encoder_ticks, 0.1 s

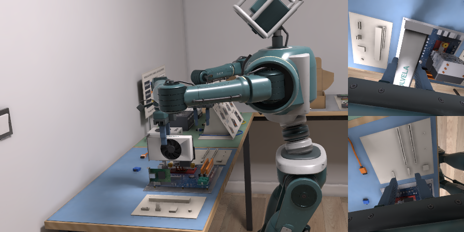R joints 79 64 -84 123 -96 89 -31, 376 -254 168, 0 0 -100, -100 1 0, 40. L joints 90 31 -91 102 -90 89 -111, 444 99 192, -1 0 -100, -1 -100 0, 35. Torso joints 458. Base. Camera -23 1584 638, 27 -94 -22, -96 -26 -8
2946,2778,1097,3444,955,3065,1692,40,3068,2406,1013,3204,1024,3064,790,35,458,0,0,2048

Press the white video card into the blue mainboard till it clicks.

2946,2777,1097,3444,955,3065,1694,40,3048,2334,1005,3158,1005,3047,816,23,458,0,0,2048
